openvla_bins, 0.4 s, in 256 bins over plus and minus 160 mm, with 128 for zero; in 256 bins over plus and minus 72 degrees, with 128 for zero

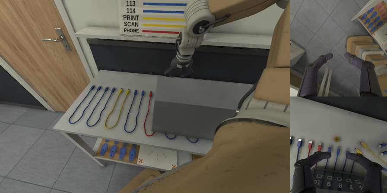R 168 -99 583, 6 43 90, 100 -6 -4, 35, tips 0 -26 130, 0 25 130. L -502 244 121, 0 70 72, 80 -43 42, 30, tips 0 24 146, 0 -23 147. Base. Head -37 46. Camera 480, 0 -69 -72

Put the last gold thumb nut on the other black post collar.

128 146 180 127 114 121 69 128 128 128 128 128 128 128 128 128 128 128 128 61 128 128 128 128 128 128 128 128 128 128 128
